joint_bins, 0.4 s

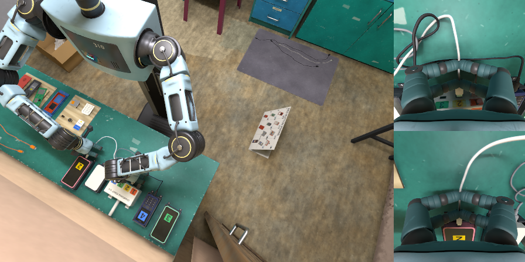R joints 68 28 -103 95 72 -70 -14, 393 -78 822, -9 1 -100, 8 100 0, 0, tips 19 -5 109, 19 7 109, -19 6 108, -19 -6 108. L joints 69 39 -104 94 74 -73 -36, 414 180 820, -12 9 -99, 12 99 8, 0, tips 19 5 110, 19 -7 110, -19 -6 107, -19 6 107. Torso joints 775. Base. Camera 424 477 1774, -30 -13 -95, -38 93 -1

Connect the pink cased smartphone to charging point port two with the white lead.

127 126 128 121 129 129 124 1 128 128 128 128 128 127 128 128 128 128 128 128 126 124 129 120 129 129 124 1 128 128 128 128 128 128 128 128 128 128 128 128 128 128 128 128
